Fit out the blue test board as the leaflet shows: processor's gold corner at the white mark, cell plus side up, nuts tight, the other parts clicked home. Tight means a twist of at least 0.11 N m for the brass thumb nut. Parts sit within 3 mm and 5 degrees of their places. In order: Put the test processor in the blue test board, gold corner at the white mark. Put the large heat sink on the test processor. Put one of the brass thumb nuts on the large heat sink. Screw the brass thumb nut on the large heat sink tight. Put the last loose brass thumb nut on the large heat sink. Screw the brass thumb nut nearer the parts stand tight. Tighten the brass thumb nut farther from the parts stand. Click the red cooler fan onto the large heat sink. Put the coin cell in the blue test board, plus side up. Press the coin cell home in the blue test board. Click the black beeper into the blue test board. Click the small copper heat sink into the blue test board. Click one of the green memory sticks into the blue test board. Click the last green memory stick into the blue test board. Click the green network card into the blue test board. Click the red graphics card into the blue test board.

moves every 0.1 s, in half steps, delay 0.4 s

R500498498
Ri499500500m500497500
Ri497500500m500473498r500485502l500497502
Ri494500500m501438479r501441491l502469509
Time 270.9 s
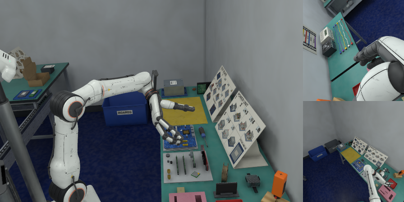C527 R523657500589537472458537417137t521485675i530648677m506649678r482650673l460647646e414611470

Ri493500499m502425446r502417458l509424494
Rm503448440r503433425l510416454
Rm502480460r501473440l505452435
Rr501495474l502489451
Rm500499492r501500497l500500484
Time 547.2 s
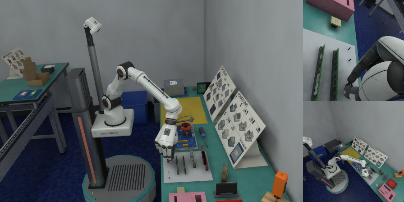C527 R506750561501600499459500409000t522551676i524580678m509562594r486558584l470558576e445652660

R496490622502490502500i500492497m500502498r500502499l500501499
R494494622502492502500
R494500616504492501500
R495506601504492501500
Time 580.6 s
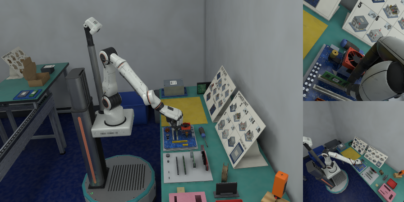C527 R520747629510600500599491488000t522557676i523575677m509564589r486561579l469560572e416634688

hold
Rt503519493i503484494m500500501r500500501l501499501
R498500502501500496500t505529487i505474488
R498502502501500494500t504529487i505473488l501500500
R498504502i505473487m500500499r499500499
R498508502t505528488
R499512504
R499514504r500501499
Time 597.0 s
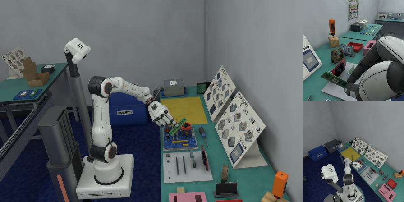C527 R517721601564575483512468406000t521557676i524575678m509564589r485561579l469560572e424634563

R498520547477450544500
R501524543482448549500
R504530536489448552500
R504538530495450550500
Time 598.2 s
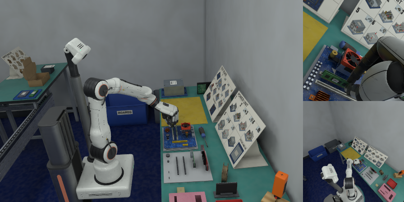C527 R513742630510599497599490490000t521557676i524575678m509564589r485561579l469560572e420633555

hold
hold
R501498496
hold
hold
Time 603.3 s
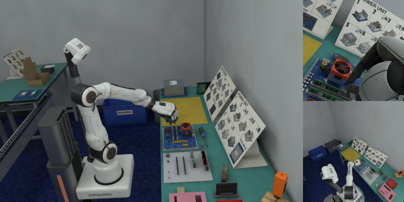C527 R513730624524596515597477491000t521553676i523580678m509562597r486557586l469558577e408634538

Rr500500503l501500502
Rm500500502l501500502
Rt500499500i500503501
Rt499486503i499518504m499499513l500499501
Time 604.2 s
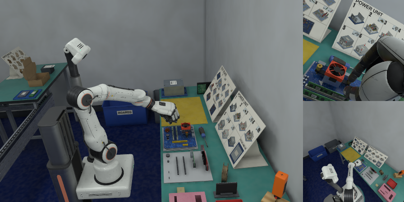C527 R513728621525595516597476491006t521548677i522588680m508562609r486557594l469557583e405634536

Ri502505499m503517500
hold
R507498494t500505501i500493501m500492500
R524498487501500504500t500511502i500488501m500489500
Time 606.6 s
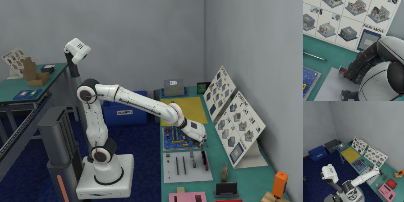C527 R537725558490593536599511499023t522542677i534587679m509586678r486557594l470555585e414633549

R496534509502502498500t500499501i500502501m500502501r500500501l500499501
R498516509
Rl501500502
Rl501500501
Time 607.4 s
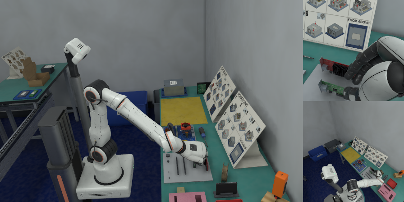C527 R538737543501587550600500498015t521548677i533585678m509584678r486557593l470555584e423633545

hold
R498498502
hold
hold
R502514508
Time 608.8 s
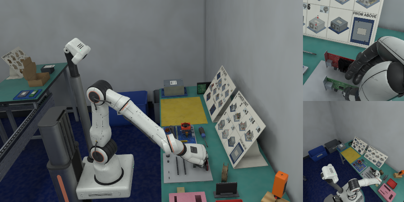C527 R539746549501587550600500498015t521548677i533585678m509584678r486557594l470555585e427634544

Rt500504500i500496500m500499501
Rt500506500i500494500m501497501
Rt500506500i500493500m501496501
Rt500506500i500493500m500495500
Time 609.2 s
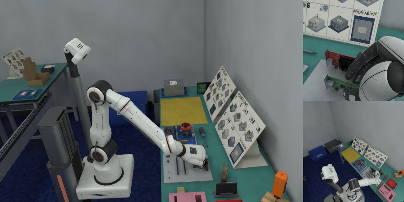C527 R538747550502587550600499497015t521548677i533585678m508583677r486557594l470555585e427634544

Rt500505500i500494500m500495500
Rt500501499i500497499m500498499
Rt501509497i499495498m500497498r500500499l500501499
Rt502522491i497490495m499492495r500500496l500500497
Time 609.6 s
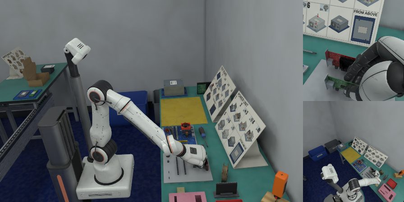C527 R539748550502587550600500498004t521554677i534578679m509579678r486557594l470555585e427634544

Rt504533486i496485493m499487493l501500496
Ri496485493r500500496l501501496
Ri497484493m499487493r500500496l501501496
R500496498r500500496l501501496
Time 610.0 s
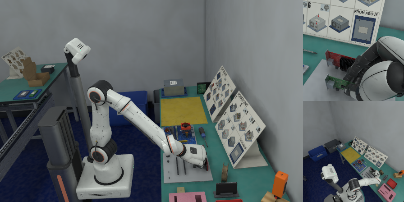C527 R539748550501587550600500498000t521556677i534575678m509575677r486557593l470556584e427634544

R500482498r500501496l500501497
R500468500i495485494r500501496l500501497
R500456500502500500500
R500450500504502501500r499501496l500501497
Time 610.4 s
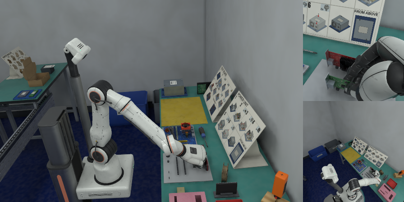C527 R539748550501587550600500498000t521558676i534574678m510575677r486557587l470556579e427634544

R498438502512510510500
R496432509522518518500
R496430519530526524500r500502499l500501499
R494436530531530528500
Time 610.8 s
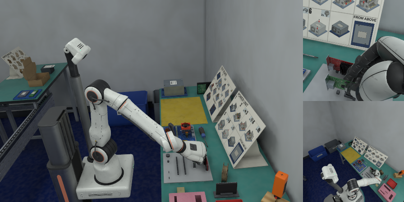C527 R539740550502586551600500497000t521558676i533574678m510575677r486558583l470558575e424633545

R492450539525532529500
R490462541516530527500r499502499
R490472541505528523500
R490478539496526517500
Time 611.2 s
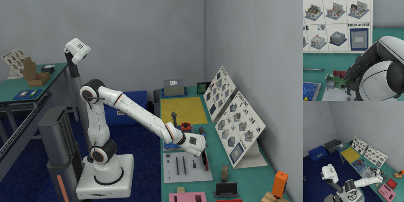C527 R538726554500576565597515483000t521558676i533574678m510575677r486560580l469559573e418633548

R492484537490524512500
R491488535490524510500
R491490535492524510500
R491492535492524512500
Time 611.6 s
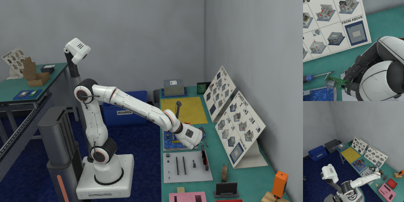C527 R536718563502570572586535464000t521558676i533574678m510575677r485561580l469559572e410633550

R492496537494526511500
R494498536494526510500
R492502539494528510500
R490506541494530510500
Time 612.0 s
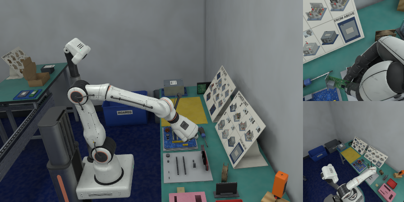C527 R534716571509575566575539446000t521558676i533574678m510575677r485561580l469559572e401634550

R489512543492532510500
R490516541490534508500
R490520541484534503500
R489524541477534499500
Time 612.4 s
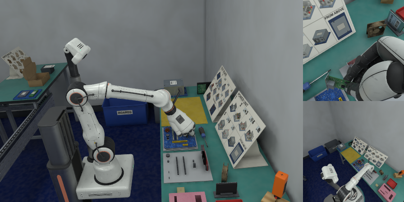C527 R533716579517579559558541429000t521558676i533574678m510575677r485561580l469559572e399634546

R489532541472538494500
R490544541467542489500
R492560539466540485500
R493566532470536482500
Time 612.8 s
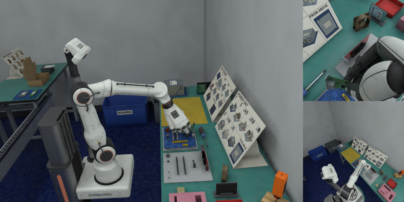C527 R531720587528585544536534413000t521558676i533574678m510575677r485561580l469559572e405633544

R494564518479526486500
R497550505490514494500
R497528497
hold
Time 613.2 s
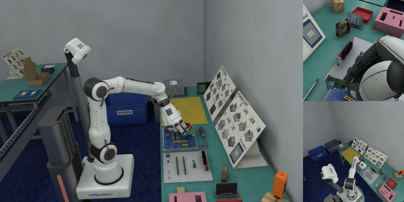C527 R530730594546588511509508401000t521558676i533574678m510575677r485561580l469559572e421633553

R497500497500500502500
hold
hold
R497502497
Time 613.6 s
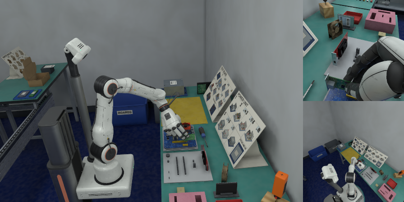C527 R530739595551586500499500400000t521558676i533574678m510575677r485561580l469559572e431635564

R495506497
R495508497500502498500
R497508497498502498500
R497508497
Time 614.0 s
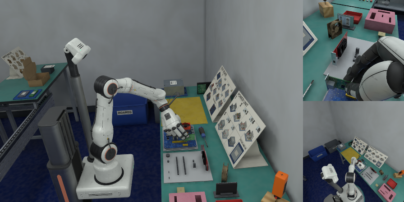C527 R530739595550587500499500400000t521558676i533574678m510575677r485561580l469559572e431635564

R495506497
R495506497500502500500
R497506497
R500506498
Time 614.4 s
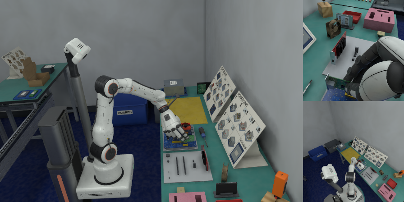C527 R530741595551586498498499400000t521558676i533574678m510575677r485561580l469559572e432636565

R500504498
R499504496
R499504496
R500504498
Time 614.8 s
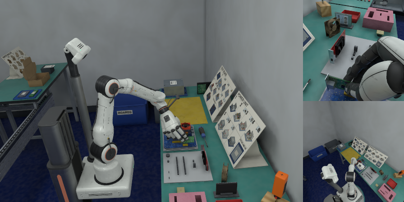C527 R529743594551586498497499400000t521558676i533574678m510575677r485561580l469559572e432636566

R498506498
hold
hold
hold
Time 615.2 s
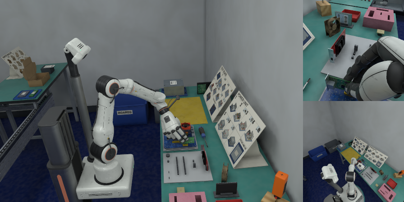C527 R529744594551586498497499400000t521558676i533574678m510575677r485561580l469559572e433636566

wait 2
R499500496
R499504496
R500506498
R498506498
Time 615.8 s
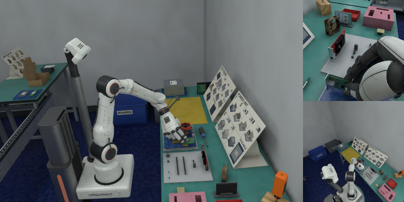C527 R529745594551586498497499400000t521558676i533574678m510575677r485561580l469559572e433636567

R498508498
R497510497
R497512497
R499514496
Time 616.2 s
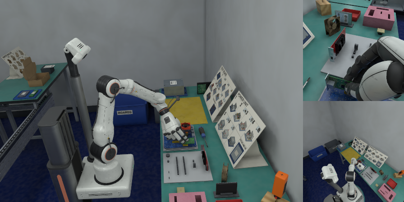C527 R529745594551586498497499400000t521558676i533574678m510575677r485561580l469559572e433636567

hold
R499514494
hold
hold
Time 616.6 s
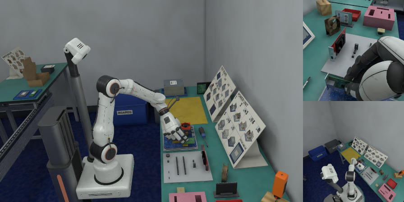C527 R529745595551586498498499400000t522558676i533574678m510575676r485561580l469559572e433636567

R499506496500500500500t502518494i498491497m498493497
R499500496t500502500i500499500m500499500
R497496497t500499500i500501500m500501500
R493492497t500499499i500502499m501501499
R487480499t500499499i500502499m500502499
R481466498502498500500t500499500i500503500m500503500
R480452492505490503500t500492500i500509500m500508500r500499502l500499502
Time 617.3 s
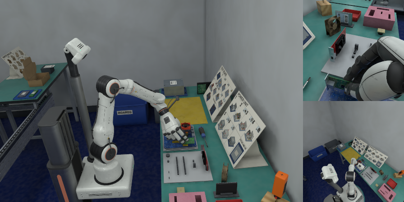C527 R529745594552586498498499400000t521556677i533575679m510575677r485561580l469559572e433636567

R484444485510480508500t500487500i500514500m500513501r500497508l501497507
R497446468517470515500t500488500i500513500m499512501r500498505l501498505
R510452453522460518500r501496506l501498507
R517460445524456515500r501497505l501499506
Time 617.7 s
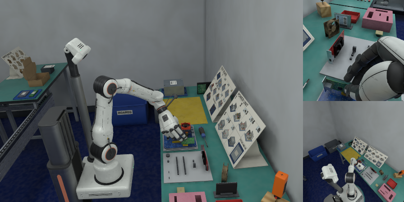C527 R526740594551586499499500400004t521554676i533578678m510579676r485561580l469559572e430635564

R522466440523456509500l501499505
R525470437517458504500r500500503
R527476437510462500500
R528482439505464497500r499501502l500500501
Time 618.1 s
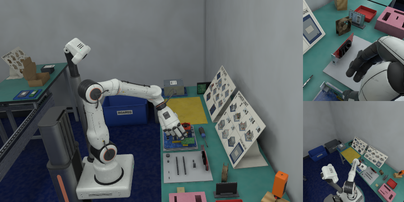C527 R526730588539589523524515404030t521541676i533593678m509592677r486557588l469556581e415633548

R527486443503468495500
R523488448503470493500r500501502
R523492454503474493500
R523496456503476493500
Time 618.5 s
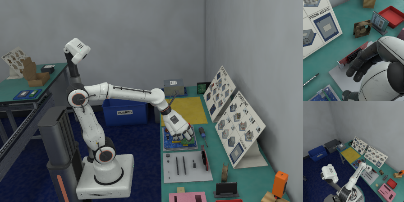C527 R531724577525586544552527419031t521540676i533593678m509592677r486556592l470555584e400634543

R522498458505478493500
R520500459505480493500
R520500459505480493500
R520502461505478493500
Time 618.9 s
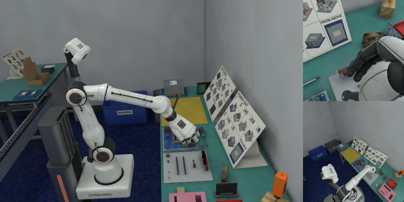C527 R536721567517584552570527434031t521540676i533593678m509592677r486557594l469555585e398634547

R522502460507476492500
R524504460507476492500
R524508458504474489500
R527512455501470485500
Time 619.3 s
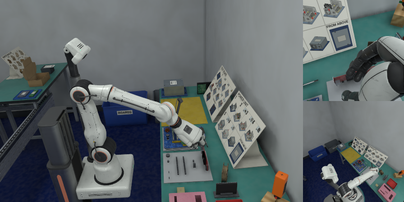C527 R540721559511582557582525448031t521540676i533593678m509592677r486557594l469555585e404633550

R531516452494466481500
R530526459487466478500
R525538472483464477500
R518544490484470481500
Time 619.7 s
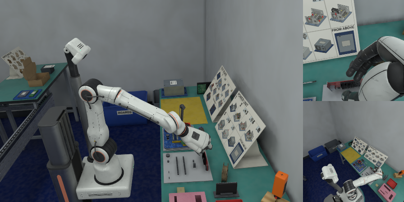C527 R545722550504579561592520467031t521540676i533593678m509592677r486557594l469555585e416633549

R509542504489482488500
R501532512495492495500
R496514509
R497502503
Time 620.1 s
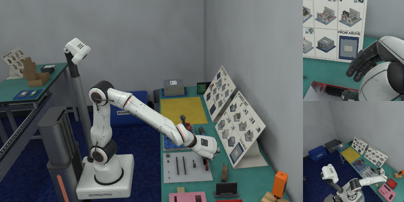C527 R552729542501585553600504492031t521540676i533593678m509592677r486557594l469555585e430634543

hold
hold
R500508508
R502520518
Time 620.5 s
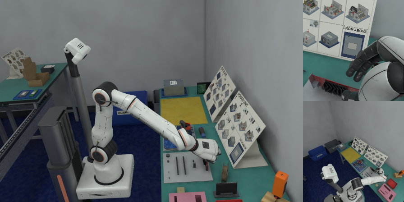C527 R552735543501586550600500498031t521540676i533593678m509592677r486557594l469555585e434635541

R501528524498502500500
R501528524
R500524520
R499522515500500498500
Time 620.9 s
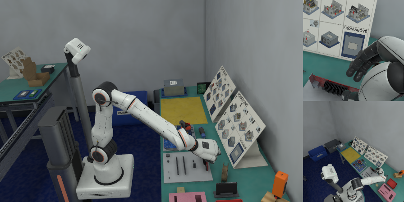C527 R553736544501586550600500498031t521540676i533593678m509592677r486557594l469555585e434635541

R498520511
R498516509
R499508504
hold
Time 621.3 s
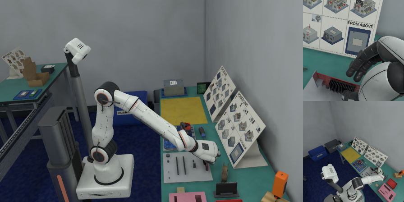C527 R553742549501587550600500497031t521540676i533593678m509592677r486557594l469555585e436635542

hold
Rt500502500i500498500m500498500
Rt500504500i500496500m500496500
Ri500496500
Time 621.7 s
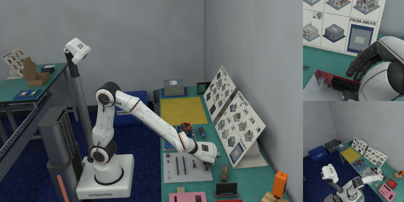C527 R553745551502587550600500497031t521540676i533593678m509592677r486557594l469555585e437636542

Rt500503500i500496500m500496500
Rt500503500i500496500m500496500
Rt500503500i500496500m500496500
Rt500503500i500496500m500496500
Rt500503500i500496500m500496500
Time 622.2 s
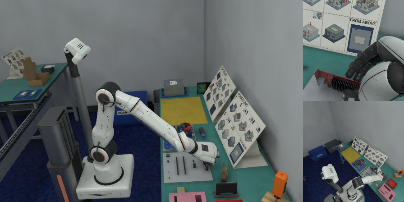C527 R553745551502587550600500497024t522544676i533589678m509588677r486557594l469555585e437636542

Rt500503500i500495500m500496500
Rt500499500i500495500m500496500
Ri500498500m500501500
Rt501513497i499496498m500496498r500500498l501500498
